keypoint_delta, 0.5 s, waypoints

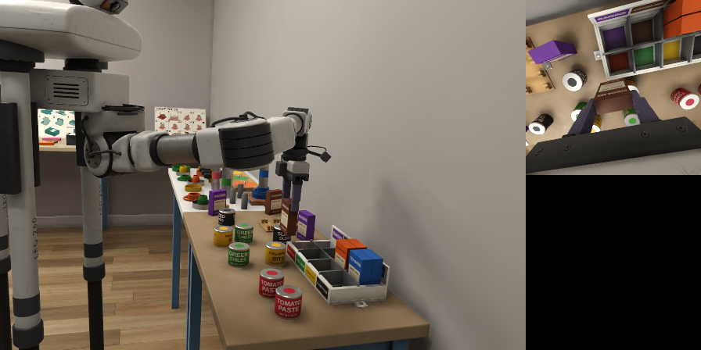R 93 300 1136, -1 100 0, 29 0 -96, 59. Base. Camera 452, 1 20 98, 100 -6 0

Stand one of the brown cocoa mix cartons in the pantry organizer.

R594498431503502495497500502 B500500500
